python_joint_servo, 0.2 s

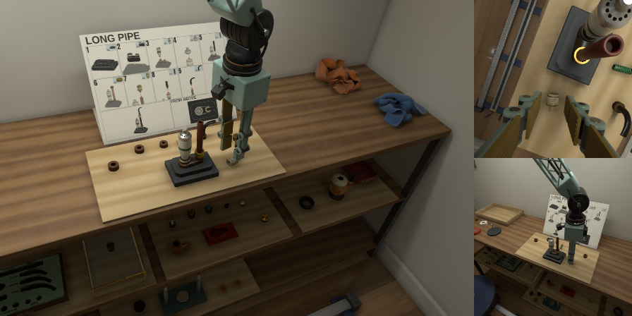R joints -24 53 89 0 38 10, 828 347 74, 0 0 -100, -24 97 0, 43. Torso joints 158. Camera 453 -324 732, 37 64 -67, 90 -43 9
arm.servo_j([-0.411, 0.932, 1.553, 0.000, 0.659, 0.167])
arm.gripper.move(0.043)
torso.move(0.158)

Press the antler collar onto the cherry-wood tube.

arm.servo_j([-0.411, 0.930, 1.555, 0.000, 0.656, 0.166])
